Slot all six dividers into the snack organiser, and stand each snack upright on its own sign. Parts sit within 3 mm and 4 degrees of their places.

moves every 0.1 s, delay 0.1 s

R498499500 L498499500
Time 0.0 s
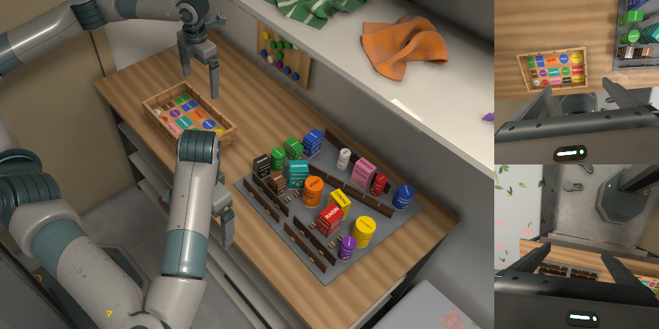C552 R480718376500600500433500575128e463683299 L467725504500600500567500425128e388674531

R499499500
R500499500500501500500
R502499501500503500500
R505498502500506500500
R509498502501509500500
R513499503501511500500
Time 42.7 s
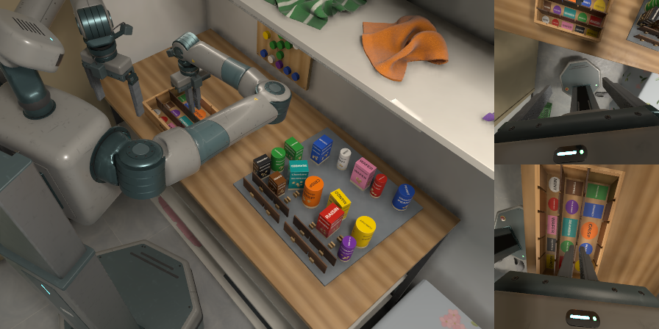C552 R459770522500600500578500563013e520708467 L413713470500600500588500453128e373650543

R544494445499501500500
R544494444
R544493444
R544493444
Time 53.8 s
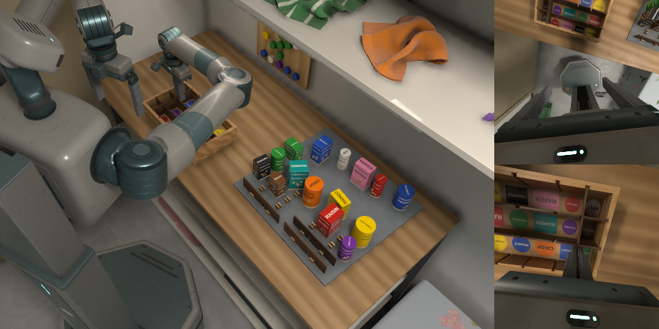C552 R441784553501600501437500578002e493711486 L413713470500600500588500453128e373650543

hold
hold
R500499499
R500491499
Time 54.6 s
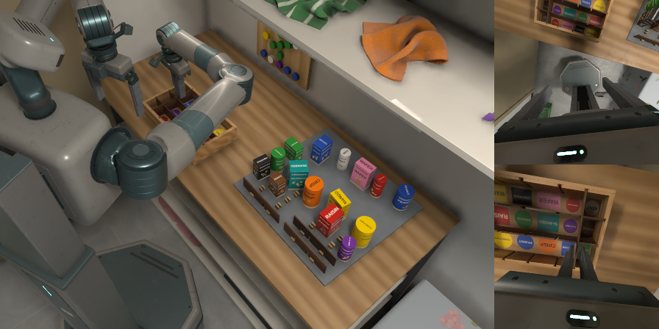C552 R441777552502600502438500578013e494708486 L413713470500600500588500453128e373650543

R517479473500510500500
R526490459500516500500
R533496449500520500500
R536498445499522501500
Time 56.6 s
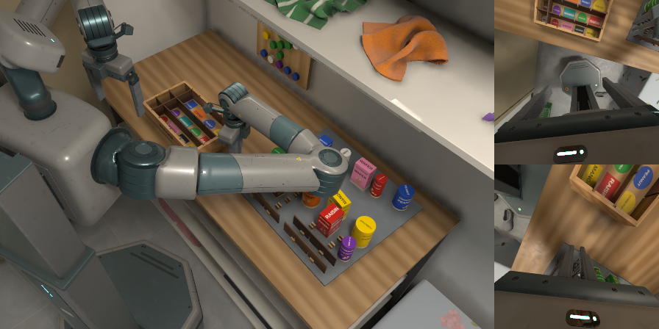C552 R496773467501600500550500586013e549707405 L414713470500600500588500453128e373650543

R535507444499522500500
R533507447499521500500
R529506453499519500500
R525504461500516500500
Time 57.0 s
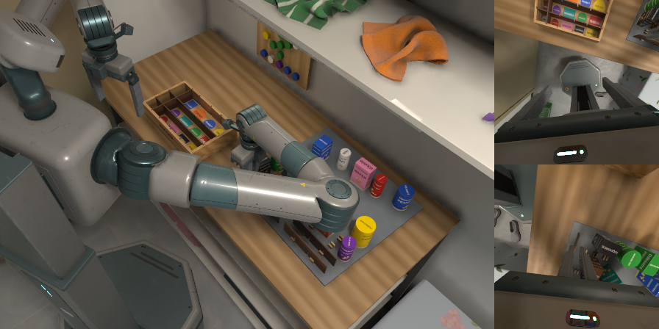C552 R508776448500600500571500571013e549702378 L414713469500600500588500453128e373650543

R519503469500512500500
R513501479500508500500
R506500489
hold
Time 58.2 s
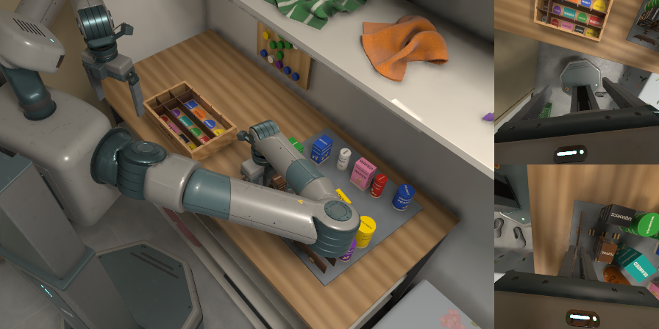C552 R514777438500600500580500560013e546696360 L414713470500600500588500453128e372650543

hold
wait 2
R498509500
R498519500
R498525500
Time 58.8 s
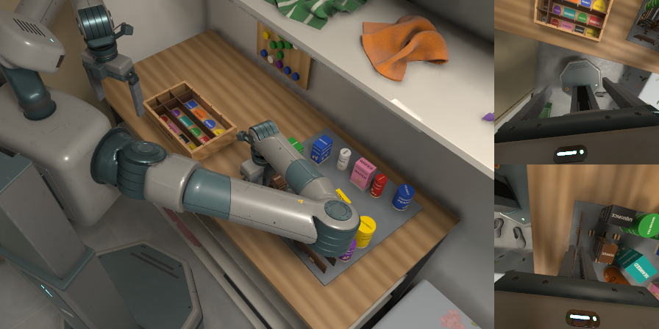C552 R514778438500600500580500560013e546696361 L414713470500600500588500453128e372650543

R499523500
R499515500
hold
hold
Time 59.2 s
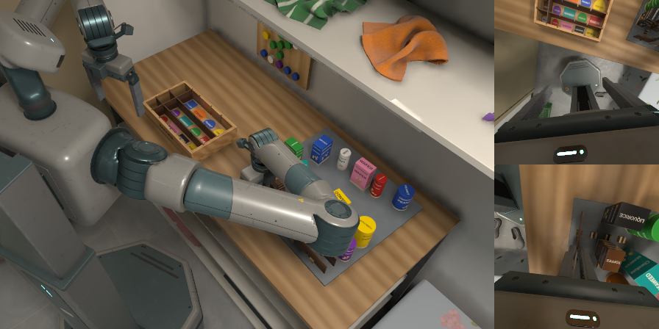C552 R514786438500600500580500560013e546699362 L414713470500600500588500453128e372650543

hold
R499499499500500499486
hold
hold
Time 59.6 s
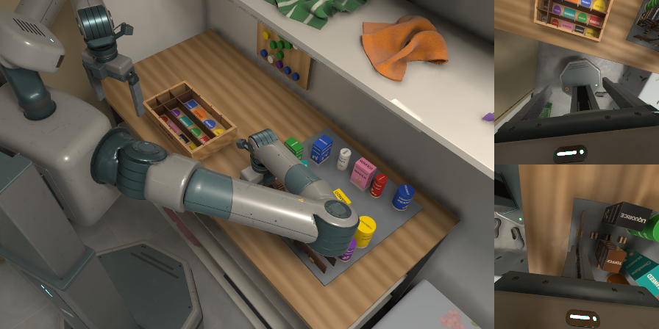C552 R514786438500600500580500560002e546699362 L414713470500600500588500453128e372650543

R499499499500500500500
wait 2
R499497500
R498485500
R498471501
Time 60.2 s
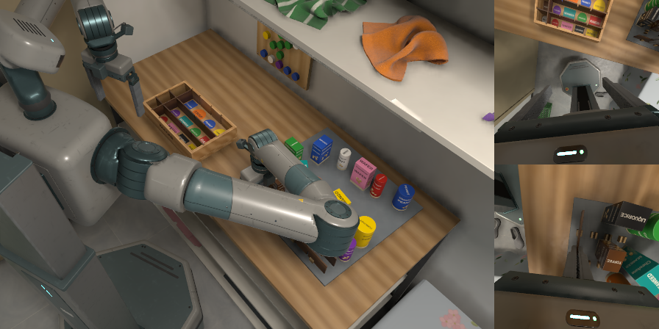C552 R514786438500600500580500560002e546699362 L414713470500600500588500453128e372650543

R495462504500498500500
R490460510500495500500
R480464523499489499500
R471469536499483499500e512508557
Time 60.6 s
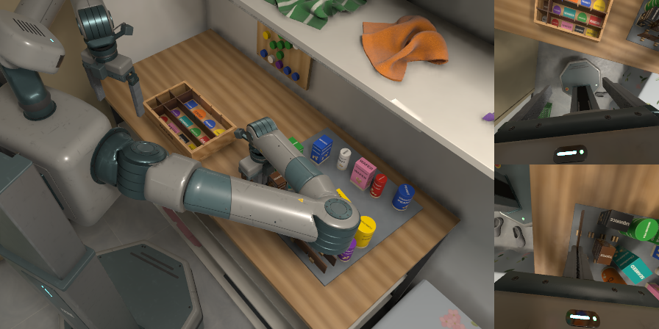C552 R513776439500600500579500561002e546697362 L414713469500600500588500453128e373650543

R465472545499479499500
R463473548499477499500
R462473548499476499500
R461474548499477498500
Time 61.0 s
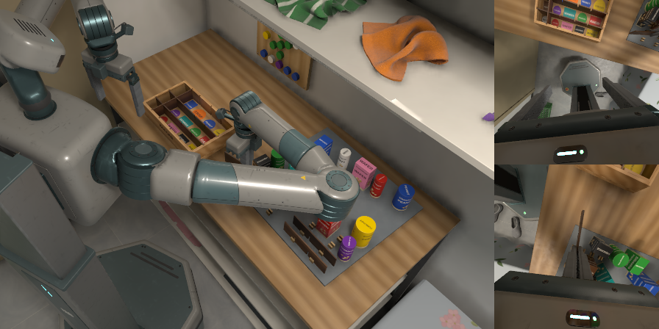C552 R502765455501600499561500579002e550700384 L414713470500600500588500453128e372650543

R461477548499477498500e493499584
R461482548500477498500
R462489548500477499500
R462495547500477499500
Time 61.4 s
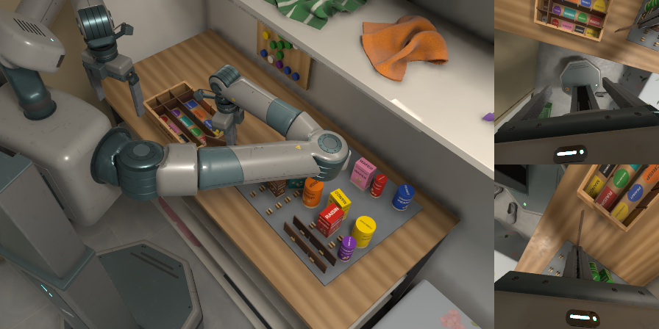C552 R489758471504600498538500593002e549700412 L414713470500600500588500453128e373650543

R462499547500477499500
R462501547500477498500
R462501547501478498500e472493560
R462501547501478498500e473485555
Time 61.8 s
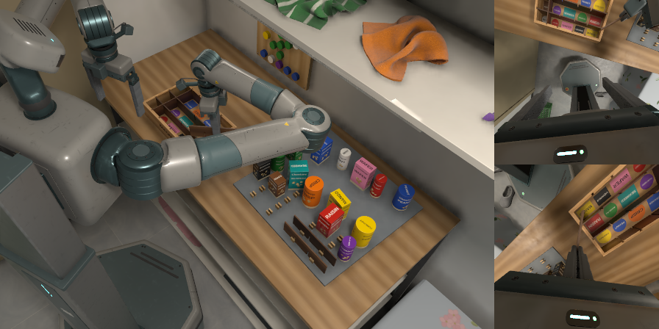C552 R477758487506600499512501599002e542702436 L414713470500600500588500453128e373650543

R463501547501478499500e471484551
R464501547501478499500
R464501547501478499500
R463501546501478499500
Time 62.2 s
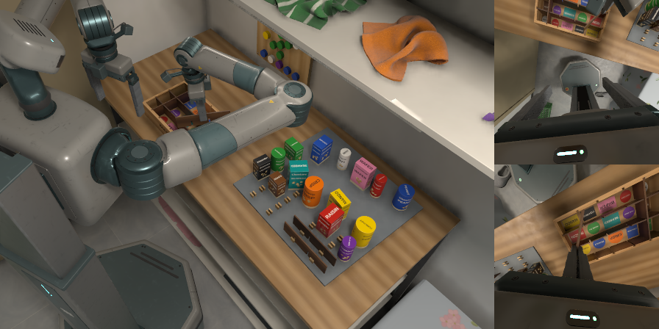C552 R467759502507600500489501599002e532697454 L413713470500600500588500453128e373650543

R463501546501478498500
R463501546501478498500
R464501545502478499500
R465501544502478499500
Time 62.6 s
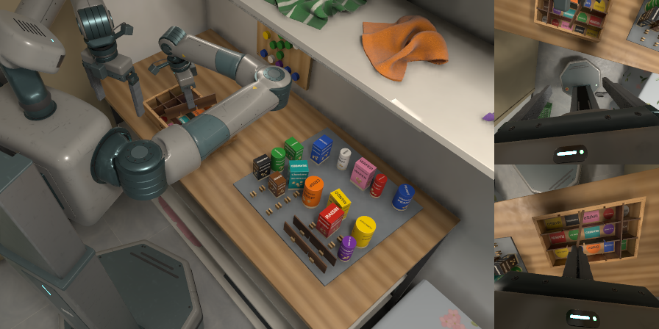C552 R454760520509600503461501592002e519697469 L413713470500600500588500453128e373650543

R468504540502480499500
R473508535502483499500
R480513526501488499500
R486515516501492500500
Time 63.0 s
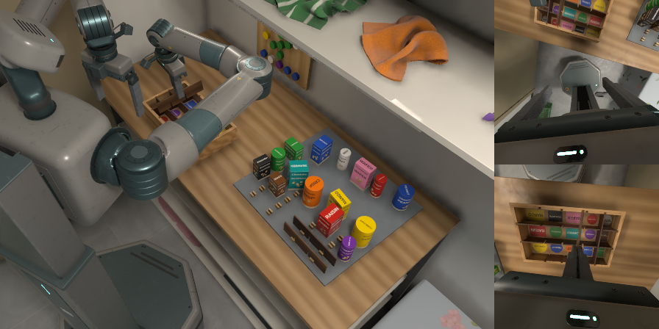C552 R444761532509599506443501582002e507697479 L413713470500600500588500453128e373650543

R493512508
hold
R499502500
hold
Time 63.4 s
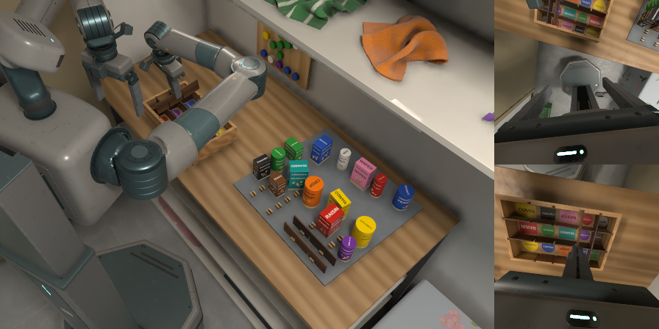C552 R441766537509599507437500578002e504699482 L413713470500600500588500453128e373650543

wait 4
R500499499
hold
hold
R501502499
R501505498
R501508498
R500508498500499500500
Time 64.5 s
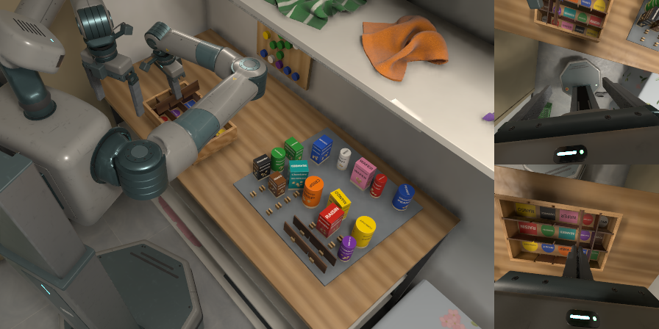C552 R441767537509599507438500578002e504699482 L413713470500600500588500453128e373650543

R500509499
R500509499
R499508499
R499506498
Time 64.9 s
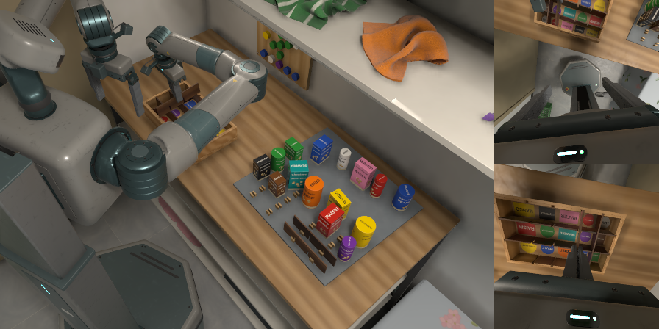C552 R442769536509599507437500578002e504701481 L413713470500600500588500453128e373650543

R498504498500500500500
R497503497499500501500
R498504498497500503500
R499505499496500505500
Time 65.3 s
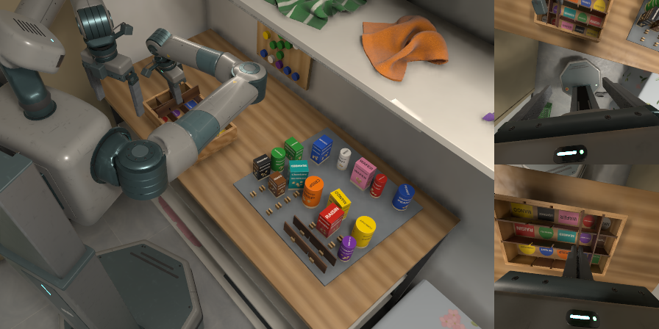C552 R441772536508599507437500578002e504703481 L413713470500600500588500453128e373650543

R500507499495500506500
R501509500496500506500
R501511500497500504500
R501513500
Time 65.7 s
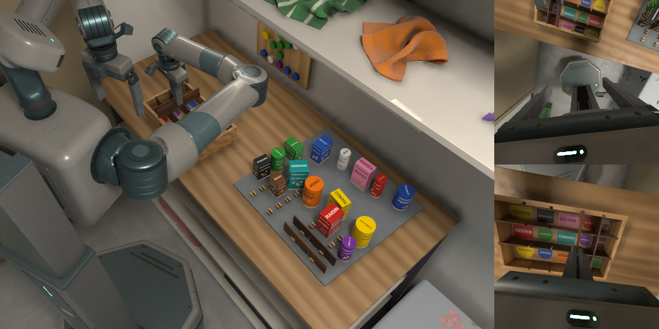C552 R441774536502600502437500578002e505705480 L413713470500600500588500453128e373650543

R501515500
R501516500
R500515499
R500513499
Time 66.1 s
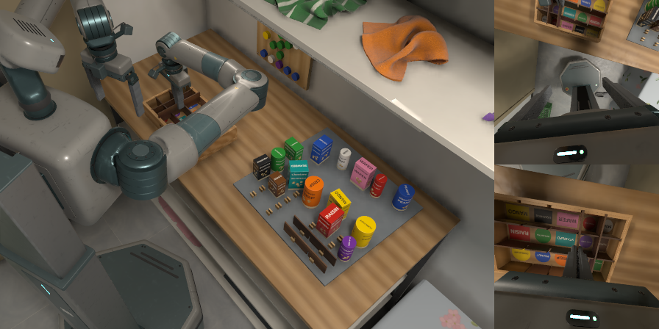C552 R442779536500600500437500578002e505708480 L413713470500600500588500453128e373650543

R500510499
R500508499
R500505499
hold
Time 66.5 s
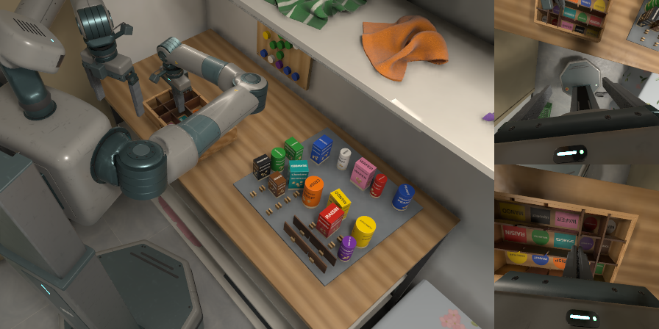C552 R442783536500600500437500578002e504711479 L413713470500600500588500453128e373650543

hold
hold
R500500499500500500511
hold
hold
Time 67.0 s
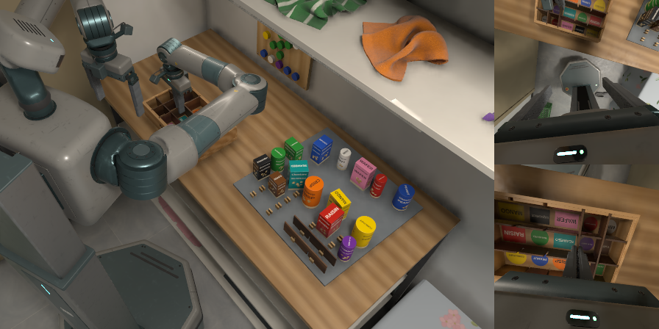C552 R442784536500600500437500578013e504711479 L413713470500600500588500453128e373650543

hold
R499491499
R499477499
R501465498
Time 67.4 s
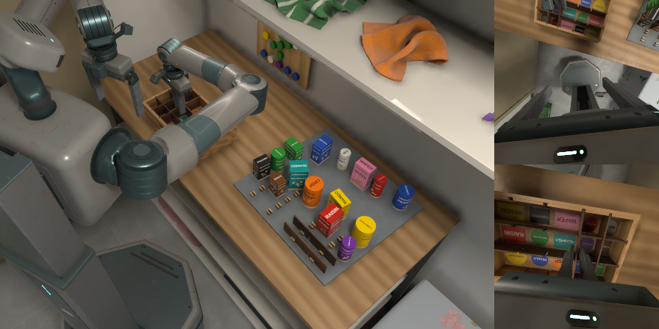C552 R442784536500600500437500578013e504711479 L413713470500600500588500453128e373650543

R503461496500501500500
R509468486500504500500
R520479473500509500500
R530490459500513500500
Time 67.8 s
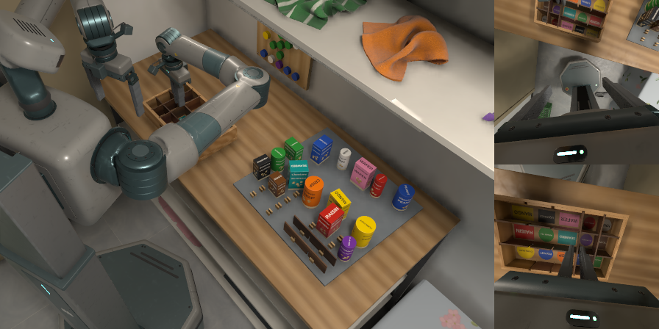C552 R443773535500600501438500579013e506705479 L413713470500600500588500453128e373650543

R537496450500516500500
R540498445499518500500
R541499444499519500500
R541499444499519500500
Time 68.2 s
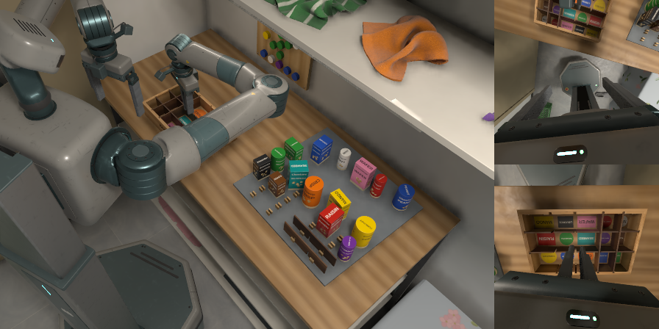C552 R454770520500600501452499588013e520704467 L413713470500600500588500453128e373650543

R541499444499518500500
R541499443499518500500
R541499443499518500500
R541500444499519500500
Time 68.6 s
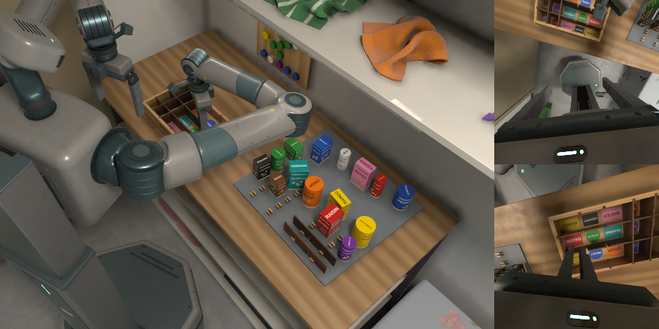C552 R466770504500600501470499595013e534705449 L414713470500600500588500453128e373650543

R541501444499519500500
R541502444499518500500e527496430
R541503444499518500500e524494426
R541503444499518500500e519493424
